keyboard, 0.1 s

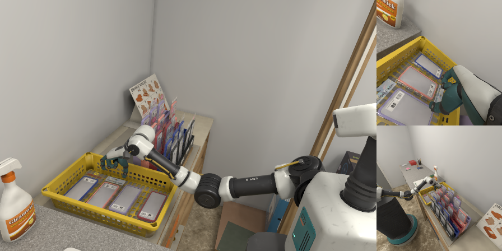R -209 677 833, -1 100 1, -97 -1 24, 50, tips 15 9 124, 21 42 63, 4 106 125, -10 38 59, -21 38 54. Base. Camera 1650, 6 45 89, 99 -13 0

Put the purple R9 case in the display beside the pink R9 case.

> d9 f5 s20 q1 x1
